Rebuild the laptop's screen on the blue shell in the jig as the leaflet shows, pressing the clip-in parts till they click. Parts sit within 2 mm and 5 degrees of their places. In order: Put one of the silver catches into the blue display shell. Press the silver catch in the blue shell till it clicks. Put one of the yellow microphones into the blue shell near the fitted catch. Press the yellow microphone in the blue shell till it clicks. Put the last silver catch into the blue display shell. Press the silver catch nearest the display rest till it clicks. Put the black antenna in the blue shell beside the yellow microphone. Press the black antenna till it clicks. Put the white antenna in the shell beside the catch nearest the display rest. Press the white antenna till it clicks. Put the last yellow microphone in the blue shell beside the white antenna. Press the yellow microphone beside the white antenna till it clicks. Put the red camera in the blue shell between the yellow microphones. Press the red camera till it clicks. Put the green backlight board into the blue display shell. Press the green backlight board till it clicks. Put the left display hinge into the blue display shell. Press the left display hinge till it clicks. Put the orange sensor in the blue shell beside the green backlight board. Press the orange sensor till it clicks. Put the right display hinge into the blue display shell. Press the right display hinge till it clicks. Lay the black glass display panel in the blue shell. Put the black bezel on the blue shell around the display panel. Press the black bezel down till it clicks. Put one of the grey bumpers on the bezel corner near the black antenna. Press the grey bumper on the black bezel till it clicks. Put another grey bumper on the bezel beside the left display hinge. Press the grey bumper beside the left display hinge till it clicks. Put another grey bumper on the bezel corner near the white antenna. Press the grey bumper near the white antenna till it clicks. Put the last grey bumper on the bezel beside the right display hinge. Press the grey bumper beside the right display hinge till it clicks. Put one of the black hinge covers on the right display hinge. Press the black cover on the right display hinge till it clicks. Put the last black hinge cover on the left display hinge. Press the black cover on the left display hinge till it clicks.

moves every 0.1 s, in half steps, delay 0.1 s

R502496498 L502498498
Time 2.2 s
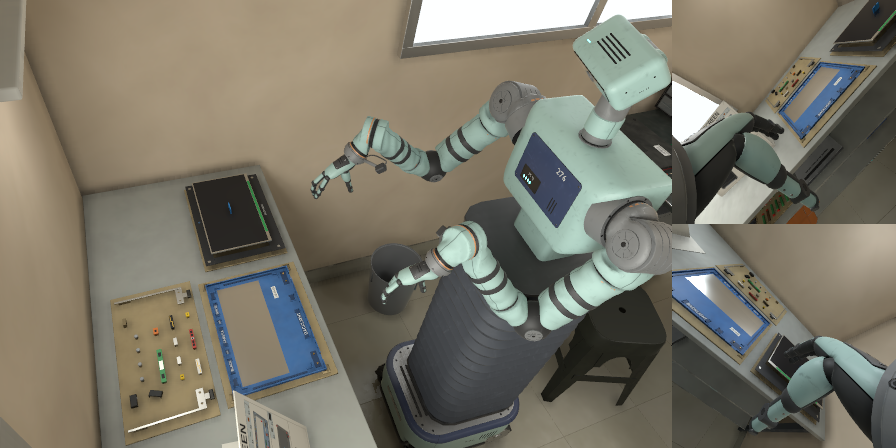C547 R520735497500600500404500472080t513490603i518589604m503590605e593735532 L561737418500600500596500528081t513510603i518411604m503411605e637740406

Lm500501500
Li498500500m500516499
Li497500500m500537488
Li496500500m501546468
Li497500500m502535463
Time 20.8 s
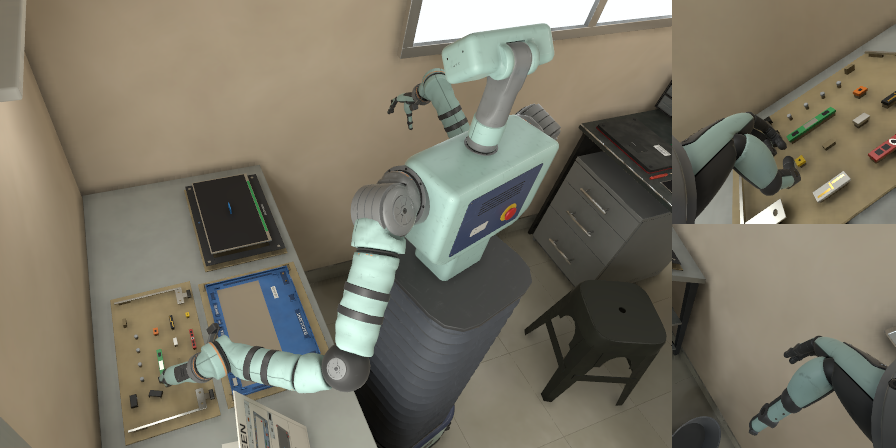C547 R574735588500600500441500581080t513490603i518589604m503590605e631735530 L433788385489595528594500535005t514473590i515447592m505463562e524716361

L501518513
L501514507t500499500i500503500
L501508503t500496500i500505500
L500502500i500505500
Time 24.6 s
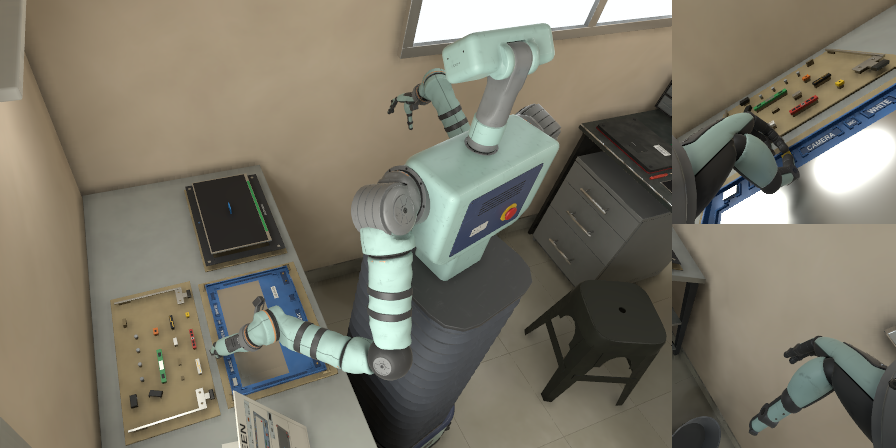C547 R574735588500600500441500581080t513490603i518589604m503590605e631735530 L457792406487595527591500541000t515470591i515453593m505463557e548729373

L500498500t500503500i500497500
Lt500503500i499497500
Lt500503500i499496500
Lt500501500i499496500
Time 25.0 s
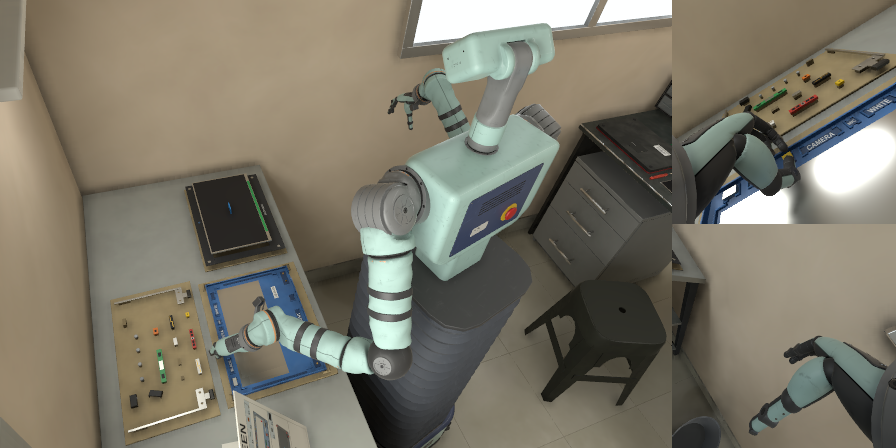C547 R574735588500600500441500581080t513490603i518589604m503590605e631735530 L457792406487595527591500541004t515473591i515450592m505463557e548729373

hold
hold
L500490500
L496484498500502500500
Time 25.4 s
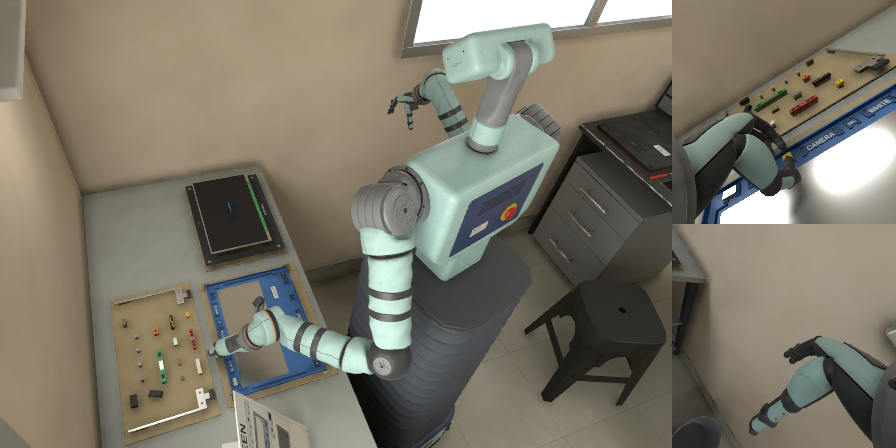C547 R574735588500600500441500581080t513490603i518589604m503590605e631735530 L457792406487595527591500541006t515474591i515447592m505463557e548729373

L486488496500508500500m500500502
L481498494500512500500m500500504
L487506494m500500504
L494510498i500501500m500500503
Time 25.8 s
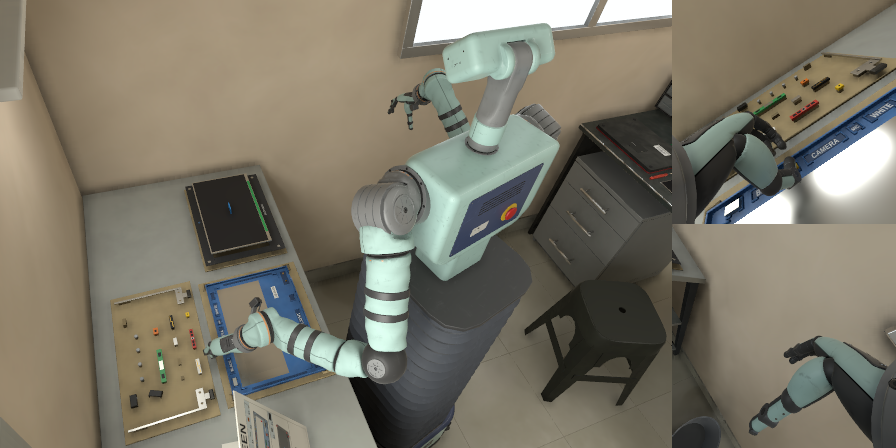C547 R574735588500600500441500581080t513490603i518589604m503590605e631735530 L454791405489596527593500536006t515474591i515447592m505464560e545727370

L500512500
L502512501m500500501
L500516500
L500518500
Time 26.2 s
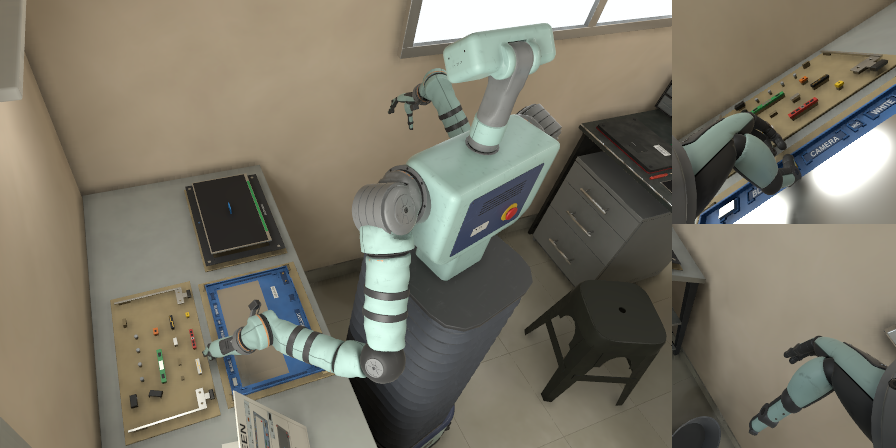C547 R574735588500600500441500581080t513490603i518589604m503590605e631735530 L454793405489595528593500536004t516472589i515447592m505464562e544728370

Lt498503503
L496514498
Lt497505505
hold
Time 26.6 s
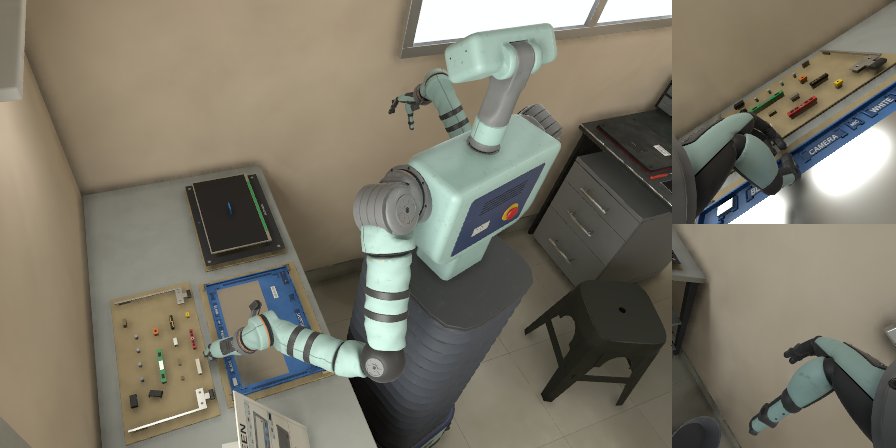C547 R575735588500600500441500581080t513490603i518589604m503590605e631735530 L454793405489595528593500536003t516471587i515447592m505464562e544728371

L498510499t497505506
L498498499
L492484499t496506506
L469470502t497507505
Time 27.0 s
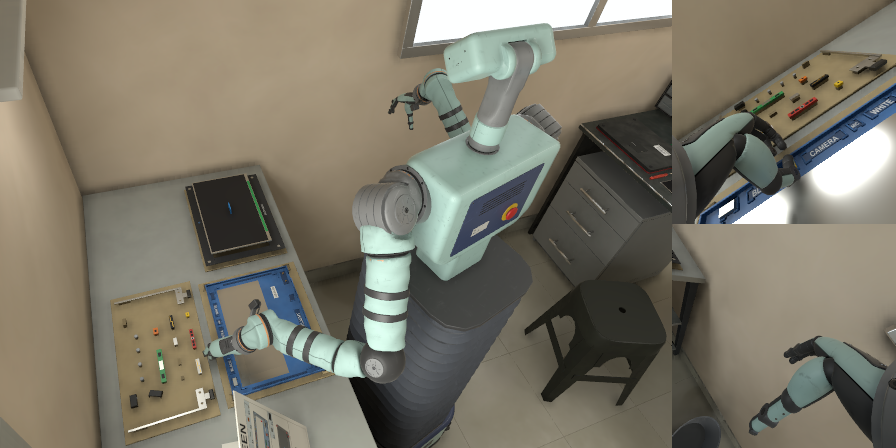C547 R574735588500600500441500581080t513490603i518589604m503590605e631735530 L454792405489596528593500536005t514473591i515447592m505464562e544728370

L441462505t499502501
L420474509t502498498e422496499
L409490509500502500500t502497497e411498509
L416498507e421500516
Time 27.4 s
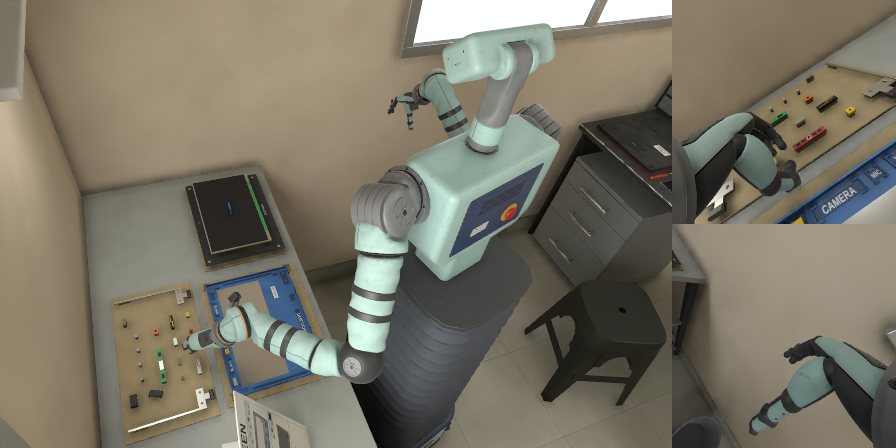C547 R574735588500600500441500581080t513490603i518589604m503590605e631735530 L437787406490595528594500535007t514475592i515447592m505464562e528727371

L431498507t501498499e437500519
L452498505e457500514
L472496503e474500510
L488496502e489500506
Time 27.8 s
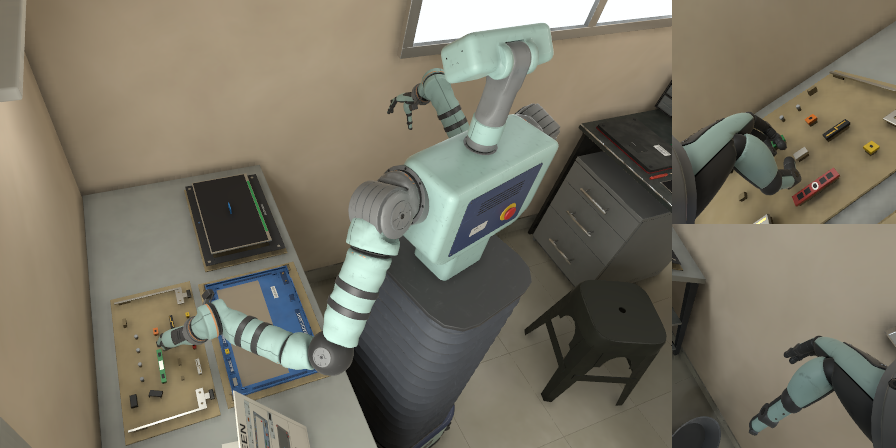C547 R574735588500600500441500581080t513490603i518589604m503590605e631735530 L426788408490595528594500535006t515474591i515447592m505464562e518727373

Le497500501
hold
hold
hold
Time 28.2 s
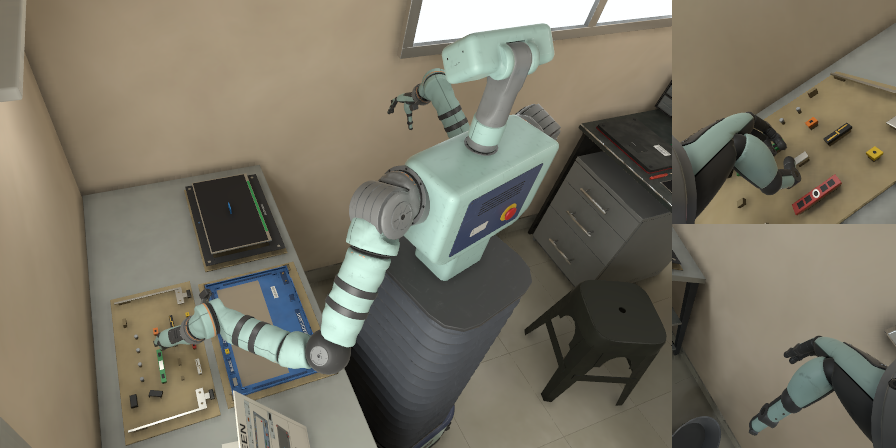C547 R574735588500600500441500581080t513490603i518589604m503590605e631735530 L425787408490595528594500535006t515474591i515447592m505464562e517727374

hold
hold
L500506511
L498516519500498500500
L498518514
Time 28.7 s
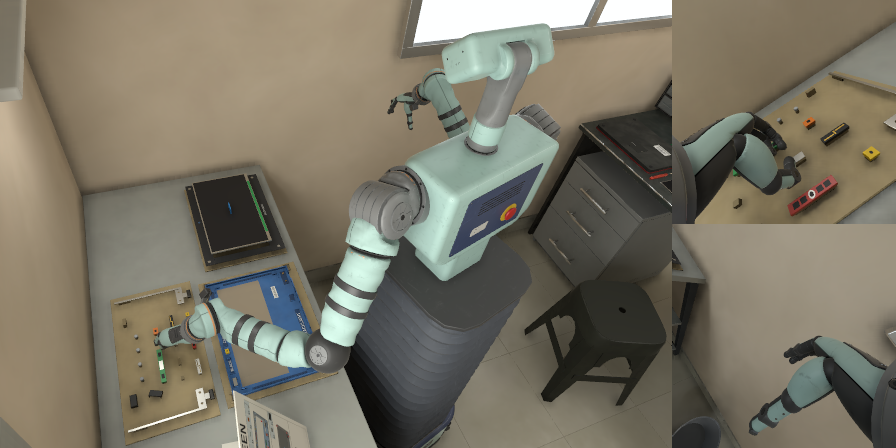C547 R574735588500600500441500581080t513490603i518589604m503590605e631735530 L424789409490595528594500535006t515474591i515447592m505464562e516728375

L499516506t500499500i500504500
L501510503t500497500i501506500
L502502501t500496499
Li501506499
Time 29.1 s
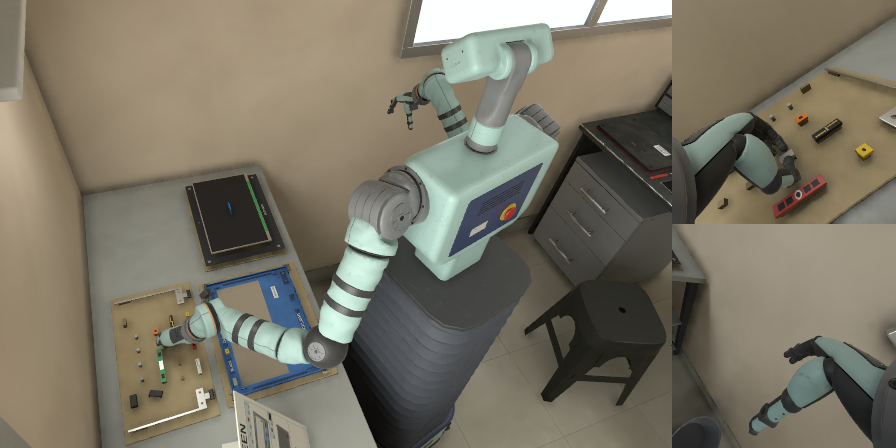C547 R574735588500600500441500581080t513490603i518589604m503590605e631735530 L424792411490595528593500536001t515471591i515452592m505464562e516730378

Lt500497500i501506499
Lt500500499i500502498
Lt500498498i500503497m500500498
Lm500500497
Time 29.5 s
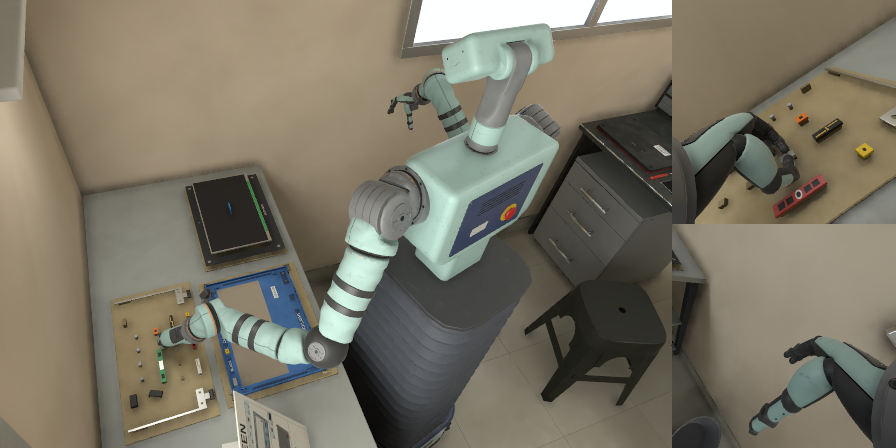C547 R574735588500600500441500581080t513490603i518589604m503590605e631735530 L424792411489595528593500536000t515472591i516454592m505464562e516730378

Lt501496498i501504498
Li501504499m500500497
hold
hold
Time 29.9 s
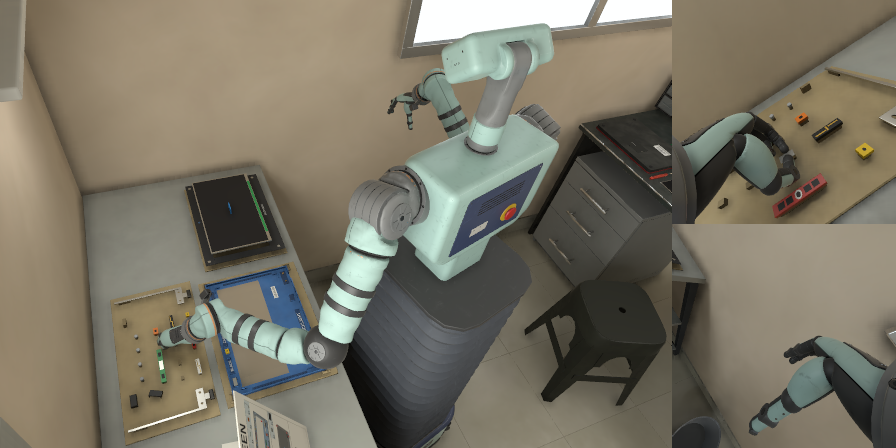C547 R574735588500600500441500581080t513490603i518589604m503590605e631735530 L424792411490595528593500536000t515472590i516454592m505464558e516730378

L504484502m500500498
L505470509
L517468536
L531474565500498500500
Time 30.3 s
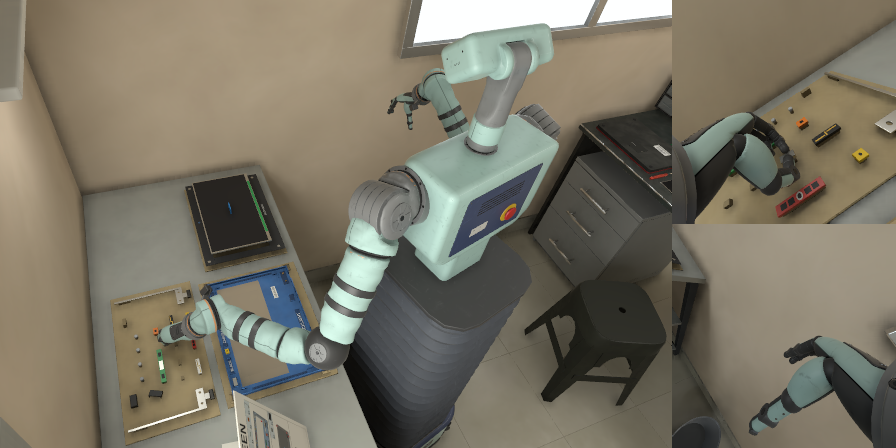C547 R574735588500600500441500581080t513490603i518589604m503590605e631735530 L425789412490596528593500536000t515472590i516454592m505463556e516729377

L540484583500496500500
L543492593499496502500e525534552
L543496593
L540498589500498500500
